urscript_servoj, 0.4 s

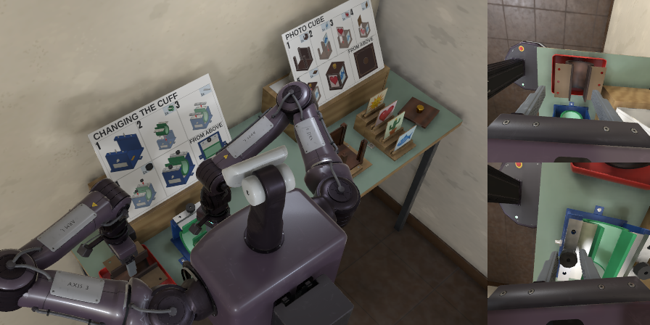R joints 98 26 -118 119 -65 -5 71, 353 -83 141, 0 0 -100, 95 33 0, 36. L joints 122 51 -120 129 -74 12 77, 377 198 261, 0 0 -100, 100 5 0, 80. Torso joints 817. Base. Camera -400 411 1572, 50 -39 -77, -59 -80 2
servoj([1.7139, 0.4551, -2.0581, 2.0776, -1.1395, -0.0901, 1.2406]) # right
rq_move(172) # right
servoj([2.1307, 0.8873, -2.1030, 2.2444, -1.2921, 0.2149, 1.3410]) # left
rq_move(70) # left
set_torso([0.817])
set_base([0.000, 0.000, 0.0000])

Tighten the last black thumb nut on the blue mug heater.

servoj([1.7943, 0.4076, -2.1516, 2.0847, -1.0481, -0.0542, 0.4088]) # right
servoj([2.1259, 0.8866, -2.1061, 2.2429, -1.2880, 0.2085, 1.3404]) # left
set_torso([0.819])
